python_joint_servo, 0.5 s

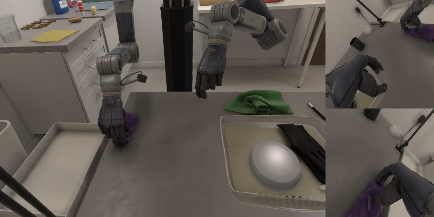R joints -2 22 -3 79 3 -64 -3, 577 -152 777, 0 0 -100, 99 13 0, 33, tips 14 18 124, 23 66 125, 6 65 125, -10 40 66, -22 39 59. L joints 51 43 -79 112 31 -79 25, 468 120 892, 0 0 -100, -94 34 0, 36, tips 15 -22 124, 24 -72 125, 6 -72 126, -10 -41 66, -21 -39 59. Torso joints 571. Base. Camera 1062 78 1267, -79 -14 -60, -11 99 -8
right.servo_j([-0.030, 0.388, -0.054, 1.376, 0.057, -1.115, -0.053])
right.gripper.move(0.033)
right.move_thumb(0.014, 0.018, 0.124)
right.move_index(0.023, 0.066, 0.125)
right.move_middle(0.006, 0.065, 0.125)
right.move_ring(-0.010, 0.040, 0.066)
right.move_little(-0.022, 0.039, 0.059)
left.servo_j([0.894, 0.757, -1.385, 1.953, 0.543, -1.386, 0.439])
left.gripper.move(0.036)
left.move_thumb(0.015, -0.022, 0.124)
left.move_index(0.024, -0.072, 0.125)
left.move_middle(0.006, -0.072, 0.126)
left.move_ring(-0.010, -0.041, 0.066)
left.move_little(-0.021, -0.039, 0.059)
torso.move(0.571)
base.move(0.000, 0.000, 0.000)

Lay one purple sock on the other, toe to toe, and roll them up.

right.servo_j([-0.029, 0.378, -0.053, 1.369, 0.059, -1.095, -0.056])
right.gripper.move(0.024)
right.move_thumb(0.015, 0.018, 0.125)
right.move_index(0.023, 0.058, 0.125)
right.move_middle(0.006, 0.055, 0.125)
right.move_little(-0.021, 0.039, 0.059)
left.servo_j([0.890, 0.759, -1.383, 1.951, 0.544, -1.386, 0.440])
left.move_middle(0.006, -0.071, 0.125)
